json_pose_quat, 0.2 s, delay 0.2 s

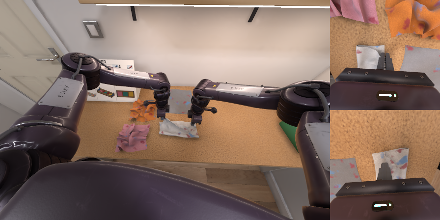R 503 -62 46, -8 -1 -100, -98 -20 8, 0. L 494 136 49, -4 -1 -100, 98 20 -5, 2. Base. Camera 128 19 666, 57 15 -81, 26 -97 0
{"right": {"position": [0.503, -0.062, 0.046], "rotation": [0.031, 0.774, -0.631, -0.027], "gripper": 0.000}, "left": {"position": [0.494, 0.136, 0.049], "rotation": [0.014, -0.631, -0.776, 0.019], "gripper": 0.002}, "base": [0.000, 0.000, 0.000]}

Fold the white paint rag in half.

{"right": {"position": [0.504, -0.063, 0.052], "rotation": [0.025, 0.775, -0.631, -0.023]}, "left": {"position": [0.491, 0.137, 0.054], "rotation": [0.011, -0.631, -0.776, 0.014], "gripper": 0.001}}
